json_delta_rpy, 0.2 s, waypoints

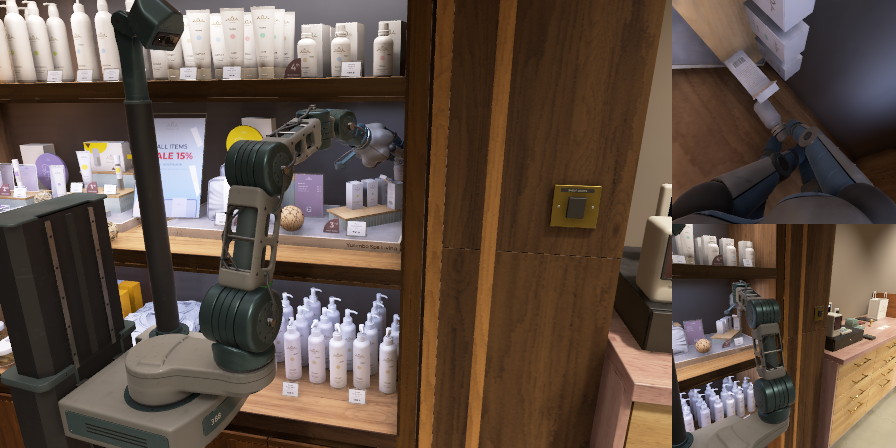R 374 609 211, 34 85 -40, 15 37 92, 0, tips 0 25 146, 17 0 165, 0 36 169, -17 0 165. Camera 635 -639 421, -31 90 -30, 95 32 -2

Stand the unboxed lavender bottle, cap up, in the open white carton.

{"arm": {"position": {"x": -8.3, "y": 11.9, "z": 0.0}, "rotation": {"roll": 0.4, "pitch": -0.3, "yaw": -0.6}, "thumb": {"thumb_x": 0.0, "thumb_y": 6.0, "thumb_z": -5.3}, "index": {"index_x": -5.7, "index_y": 0.0, "index_z": -1.9}, "middle": {"middle_x": 0.0, "middle_y": -11.0, "middle_z": -1.8}, "ring": {"ring_x": 5.9, "ring_y": 0.0, "ring_z": -2.0}}}
